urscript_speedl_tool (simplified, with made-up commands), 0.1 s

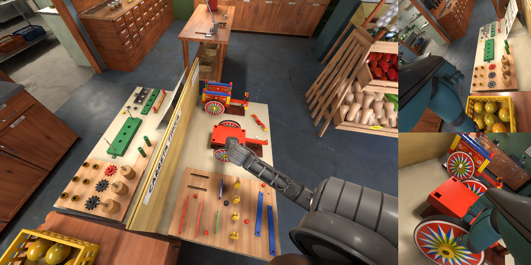R 158 728 401, 1 99 10, 11 -10 99, 5, tips 14 33 124, 21 54 125, 1 53 125, -13 53 122. L -463 261 -193, 0 100 0, 33 0 -94, 96, tips 15 12 123, 21 -106 124, 4 -106 125, -13 -107 122. Base. Head -48 55. Camera 1714, 0 82 58, 100 0 0

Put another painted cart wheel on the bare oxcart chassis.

right: speedl(in_tool([0.000, -0.005, -0.001, 0.00, 0.00, 0.00]), a=5)
right: rq_move(255)
right: set_thumb([0.000, 0.000, 0.000])
right: set_index([0.000, 0.000, 0.000])
right: set_middle([0.000, 0.000, 0.000])
right: set_ring([0.000, 0.000, 0.000])
left: speedl(in_tool([0.000, 0.000, 0.000, 0.00, 0.00, 0.00]), a=5)
left: rq_move(0)
left: set_thumb([0.000, 0.000, 0.000])
left: set_index([0.000, 0.000, 0.000])
left: set_middle([0.000, 0.000, 0.000])
left: set_ring([0.000, 0.000, 0.000])
set_base([0.000, 0.000, 0.00])
set_head([0.00, 0.00])
